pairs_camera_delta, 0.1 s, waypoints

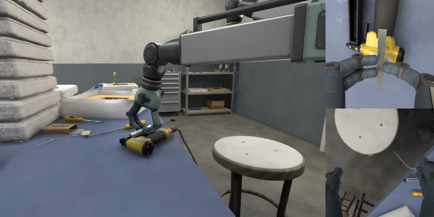R 296 -178 833, 1 98 20, -66 15 -74, 126, tips 0 -75 146, 12 74 147, -12 74 147. L -69 72 629, -22 91 35, 81 37 -46, 6, tips 0 13 129, 12 -10 131, -12 -10 131. Camera 273, -1 -98 -20

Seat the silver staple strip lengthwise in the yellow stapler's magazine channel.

R: position x=+0 y=+1 z=+0 rotation rx=+0.0 ry=-0.7 rz=-0.2 | L: position x=-4 y=-10 z=+82 rotation rx=+2.5 ry=+3.5 rz=+4.9 grip=-6 thumb thumb_x=+0 thumb_y=-2 thumb_z=-2 index index_x=+0 index_y=+2 index_z=-1 middle middle_x=+0 middle_y=+2 middle_z=-1
